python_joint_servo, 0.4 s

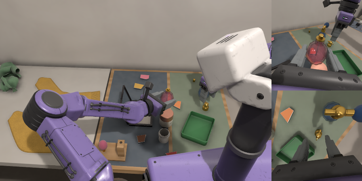R joints 134 19 26 91 124 66 -12, 550 -193 84, 0 2 -100, 41 -91 -2, 48. L joints 122 37 41 120 -46 24 141, 528 2 127, 54 -77 -33, -82 -57 0, 55. Torso joints 665. Base. Camera -184 234 876, 72 -10 -69, -16 -99 -1
right.servo_j([2.345, 0.338, 0.462, 1.586, 2.167, 1.146, -0.210])
right.gripper.move(0.048)
left.servo_j([2.126, 0.649, 0.710, 2.096, -0.810, 0.411, 2.460])
left.gripper.move(0.055)
torso.move(0.665)
base.move(0.000, 0.000, 0.000)

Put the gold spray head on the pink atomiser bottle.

right.servo_j([2.334, 0.325, 0.451, 1.576, 2.159, 1.149, -0.200])
left.servo_j([2.126, 0.651, 0.711, 2.096, -0.811, 0.411, 2.460])
left.gripper.move(0.045)
